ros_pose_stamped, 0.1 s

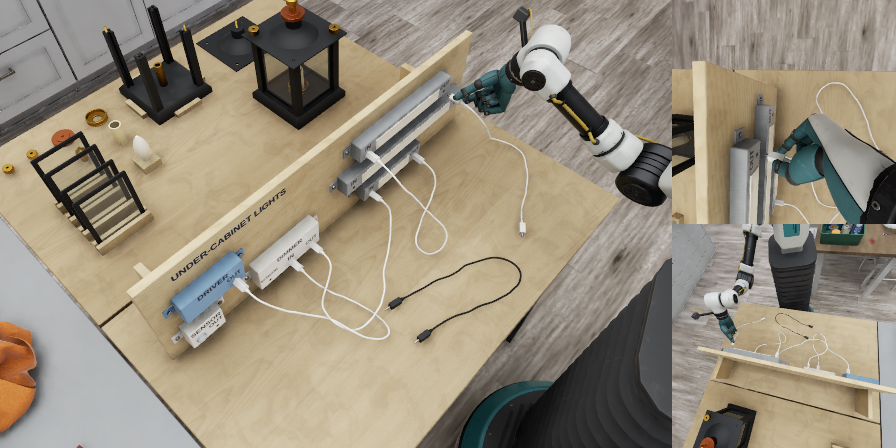R 598 -380 204, 78 39 -49, -24 -54 -81, 2, tips 17 35 125, 16 58 126, 6 45 63, -10 43 56, -22 42 51. Base. Camera 409 569 1058, 27 -50 -82, -89 -47 0
pose: {position: {x: 0.5983, y: -0.3797, z: 0.2038}, orientation: {x: -0.808, y: 0.304, z: -0.344, w: 0.371}}
gripper: {position: 0.0016}
thumb: {thumb_x: 0.0165, thumb_y: 0.0348, thumb_z: 0.1246}
index: {index_x: 0.0157, index_y: 0.0578, index_z: 0.1260}
middle: {middle_x: 0.0065, middle_y: 0.0450, middle_z: 0.0626}
ring: {ring_x: -0.0100, ring_y: 0.0430, ring_z: 0.0557}
little: {little_x: -0.0220, little_y: 0.0416, little_z: 0.0509}
base: {forward: 0.0000, left: 0.0000, turn_left: 0.000}

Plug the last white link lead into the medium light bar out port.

pose: {position: {x: 0.5997, y: -0.3803, z: 0.2039}, orientation: {x: -0.808, y: 0.302, z: -0.344, w: 0.371}}
gripper: {position: 0.0000}
thumb: {thumb_x: 0.0169, thumb_y: 0.0456, thumb_z: 0.1211}
index: {index_x: 0.0177, index_y: 0.0451, index_z: 0.1216}
middle: {middle_x: 0.0064, middle_y: 0.0447, middle_z: 0.0628}
ring: {ring_x: -0.0101, ring_y: 0.0433, ring_z: 0.0556}
little: {little_x: -0.0215, little_y: 0.0415, little_z: 0.0510}
base: {forward: 0.0000, left: 0.0001, turn_left: 0.000}
